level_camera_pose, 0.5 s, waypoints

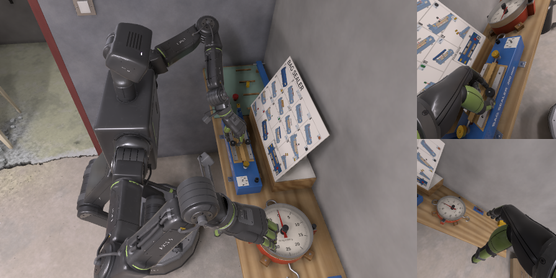R 97 666 257, 0 100 0, 100 0 5, 96, tips 15 -12 123, 21 106 124, 4 106 125, -13 107 122, -28 104 102. L 133 1016 787, 0 100 0, -84 0 54, 18, tips 16 -24 124, 15 -69 126, 6 -44 70, -10 -41 61, -22 -40 56. Base. Camera 1095, 2 79 62, 100 -3 0
R524667314500600500600500505096t500500500i500500500m500500500r500500500l500500500 L533754447500600500416500554018t500500500i500500500m500500500r500500500l500500500 B500500500

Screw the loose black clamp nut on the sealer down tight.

L533751447500600500416500554021t498502500i499497500m500500504r500500504l500500503
